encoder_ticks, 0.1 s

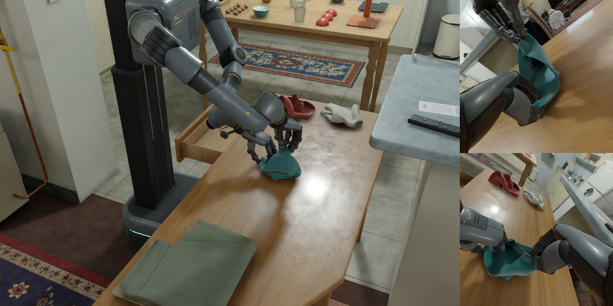R joints 85 70 -121 83 -16 33 94, 592 -241 856, -1 0 -100, 47 88 0, 0, tips 16 43 122, 24 57 125, 6 58 125, -13 50 121. L joints 43 -7 -81 64 -5 -81 100, 501 -190 739, 15 2 -99, -98 -15 -15, 18, tips 18 -33 122, 25 -66 124, 6 -68 124, -14 -65 121. Torso joints 637. Base. Camera 884 -1415 1657, -32 76 -57, 93 38 -1
3017,2849,674,2988,1871,2418,3112,0,16,43,122,24,57,125,6,58,125,-13,50,121,2538,1973,1129,2781,1989,1125,3189,18,18,-33,122,25,-66,124,6,-68,124,-14,-65,121,637,0,0,2048

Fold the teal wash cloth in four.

3017,2849,674,2988,1871,2418,3112,0,22,70,108,22,38,116,6,46,119,-13,50,121,2539,1972,1123,2773,1980,1130,3198,0,21,-59,111,24,-50,119,6,-59,121,-14,-63,121,637,0,0,2048
